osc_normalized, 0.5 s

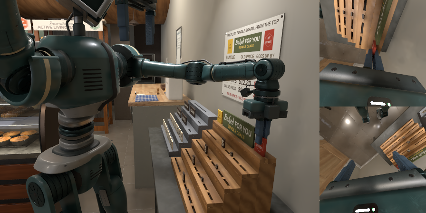R 301 -81 1343, 0 0 -100, 0 100 0, 110. L 602 118 1055, 0 0 -100, 87 50 0, 5. Base. Camera 571 -542 1288, -41 89 -22, 91 42 0

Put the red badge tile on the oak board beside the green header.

[0.000, 0.000, 0.000, 0.000, 0.000, 0.000, -1.00, 0.002, -0.005, -0.002, 0.000, 0.000, 0.000, 0.60, 0.000, 0.000, 0.000]
